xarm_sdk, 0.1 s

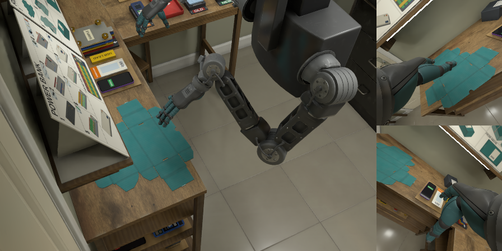R 315 -469 994, 0 0 -100, 100 0 0, 96, tips 15 -12 123, 21 106 124, 4 106 125, -13 107 122. L 387 -37 974, 0 0 -100, -100 0 0, 55, tips 80 -67 96, 25 -137 105, 4 -138 115, -15 -130 111. Base. Camera 769 796 2110, -26 -54 -80, -90 43 0
right.set_servo_cartesian([315.0, -468.7, 994.3, -180.0, 0.1, 90.0])
right.set_gripper_position(850)
right.move_thumb(15.0, -12.0, 123.1)
right.move_index(21.1, 105.6, 124.2)
right.move_middle(3.9, 106.3, 125.3)
right.move_ring(-12.5, 106.7, 121.6)
left.set_servo_cartesian([387.1, -36.9, 974.4, 180.0, 0.0, -90.0])
left.set_gripper_position(490)
left.move_thumb(79.7, -67.1, 96.2)
left.move_index(25.3, -136.5, 105.0)
left.move_middle(3.8, -138.2, 115.4)
left.move_ring(-15.4, -129.7, 111.0)
base.move(0.0, 0.0, 0.0)

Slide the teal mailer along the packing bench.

left.set_servo_cartesian([387.0, -37.0, 974.4, 180.0, 0.0, -90.0])
left.set_gripper_position(267)
left.move_thumb(59.3, -101.5, 75.3)
left.move_index(26.4, -142.5, 98.0)
left.move_middle(4.9, -151.6, 103.1)
left.move_ring(-17.8, -142.3, 100.2)
base.move(0.0, 0.1, 0.0)
